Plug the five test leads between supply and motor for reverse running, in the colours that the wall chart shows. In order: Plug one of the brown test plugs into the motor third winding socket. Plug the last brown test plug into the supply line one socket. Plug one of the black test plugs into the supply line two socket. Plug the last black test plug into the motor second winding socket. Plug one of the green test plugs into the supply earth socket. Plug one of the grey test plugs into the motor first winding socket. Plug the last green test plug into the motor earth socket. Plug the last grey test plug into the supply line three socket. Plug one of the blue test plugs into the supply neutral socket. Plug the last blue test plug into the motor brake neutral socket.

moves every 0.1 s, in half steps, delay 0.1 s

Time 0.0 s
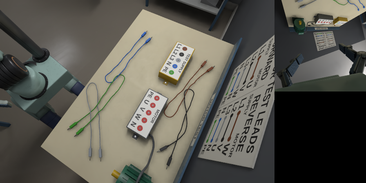C569 R413588255595531505494501600138e343538334

hold
B500502501
B500506504
B500512507
B500518510
B499524513
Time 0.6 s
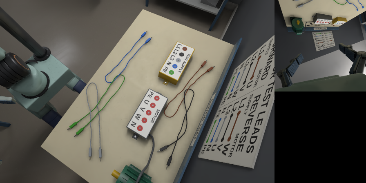C569 R416588259595531507492501600138e344538336

B499529516
B499532518
B499534519
B499534520
B499534520
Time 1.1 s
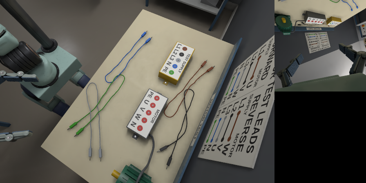C569 R430588276594531513486501599138e353538348

B499533519
B499531518
B499528516
B499524513
B500518510
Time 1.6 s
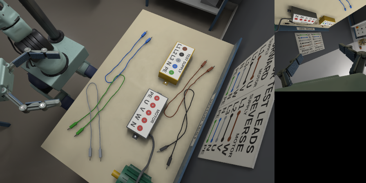C569 R445588296593531520479501598138e363538364

B500512507
B500507504
hold
hold
hold
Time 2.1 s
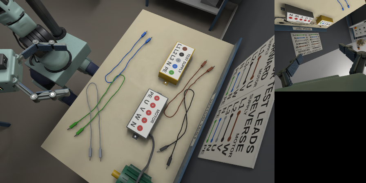C569 R447588300593531521478501597138e364538366

hold
hold
R512506505
R528514510499500502484
R549524517498498507500
R566532524497496509468
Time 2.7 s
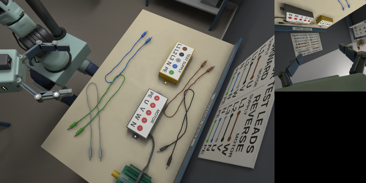C569 R450589301592532521477501597137e364538366

R585540531495496512500
R599546537494496516470
R606550539493496517500
R605552537493496517474
R603550538493494517500
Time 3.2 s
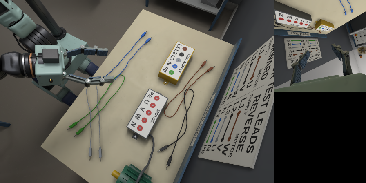C569 R476602310586546523472503596087e372535360

R603548538493494517473
R604550540494494516500
R603550538494492514482
R603550538494492514500
R606550539494492514500
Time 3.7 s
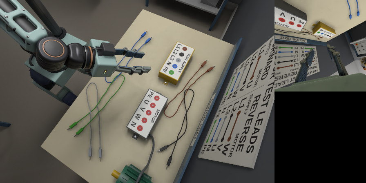C569 R501614319576559526466504594050e387533352

R608550539494490514500
R605550537494488514500
R605550537495488512500
R603548538496486507500
R603548538500484506500
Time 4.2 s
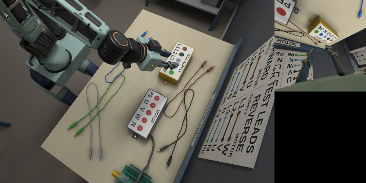C569 R533629331563571531454503589045e421540342

R603548538501484504500
R605550537502484499500
R603550538505482494500
R594552534506484492500
R577552527507488489500
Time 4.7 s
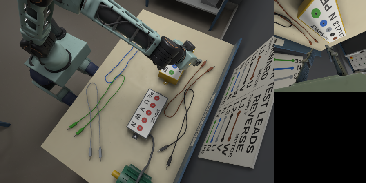C569 R558641341556572541441500581045e443553338

R556548519507492489500
R536542508506496492500
R518530503503498495500
R506522500
R502510499499500498500
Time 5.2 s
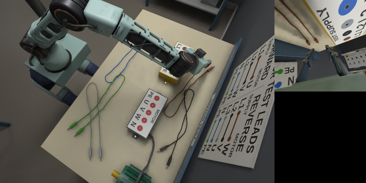C569 R571654345557566549435499576045e456567333

hold
hold
hold
R501506498500496500484
R503512497500492500476
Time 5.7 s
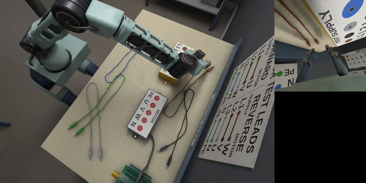C569 R571655345557566549435500576045e456568332

R509522495500488500500
R513528496500484500500
R513534496500484500500
R510530499502488499500
R509524503
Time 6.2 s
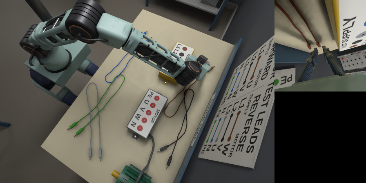C569 R574661344551566555427500568021e462577329

R508520506
R506512507499500498500
R503508503
hold
hold
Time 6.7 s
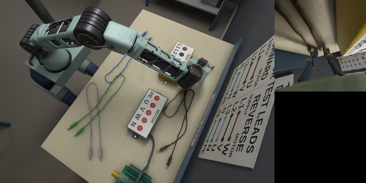C569 R576665345550565557425500566021e465582328

R500504500500500500478
hold
hold
hold
hold
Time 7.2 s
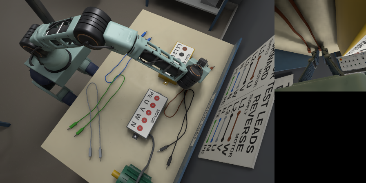C569 R576666346550565557425500566011e465582328

hold
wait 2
R502494499
R499482498
R495466497498500499500e493478512
R489456491493498498500
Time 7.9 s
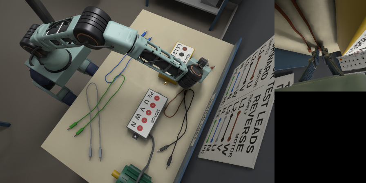C569 R576664345550565557425500566010e464581328

R475452478486492494500
R455454463475488487500
R436462446463482480500
R422468434453478477500
R412474424445474477500
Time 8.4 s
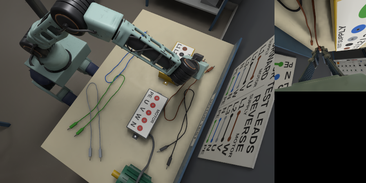C569 R566653338553570548421520557010e454566330

R410476423441470478500
R410476423440466481500
R410476423441466484500
R410476423440466489500
R409476421439466491500
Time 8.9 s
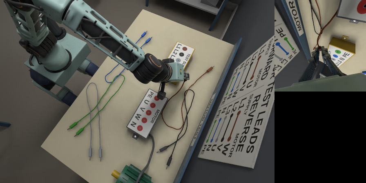C569 R542645317559577524419558512010e432547332

R410476423439466493500
R409476421438466496500
R409476421437466500500
R410476423437466506500
R413480426438466510500
